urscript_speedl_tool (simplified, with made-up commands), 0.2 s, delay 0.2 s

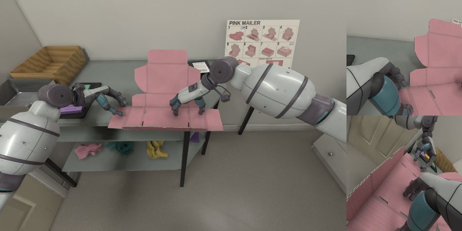R 69 501 516, 4 98 18, -100 3 5, 90, tips 21 3 153, 31 113 154, 6 113 155. L -242 497 538, 66 75 -3, -1 -3 -100, 49, tips 21 -24 153, 30 -92 155, 6 -95 155. Base. Head 0 46. Camera 528, 0 71 70, 100 0 0

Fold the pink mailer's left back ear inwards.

right: speedl(in_tool([0.000, 0.000, 0.000, 0.00, 0.00, 0.00]), a=5)
right: rq_move(69)
right: set_thumb([0.000, 0.000, 0.000])
right: set_index([0.000, 0.000, 0.000])
right: set_middle([0.000, 0.000, 0.000])
left: speedl(in_tool([0.032, -0.099, -0.046, -0.07, 0.00, 0.06]), a=5)
left: rq_move(154)
left: set_thumb([0.000, 0.000, 0.000])
left: set_index([0.000, 0.000, 0.000])
left: set_middle([0.002, -0.012, -0.001])
set_base([0.000, 0.000, 0.00])
set_head([0.00, 0.00])
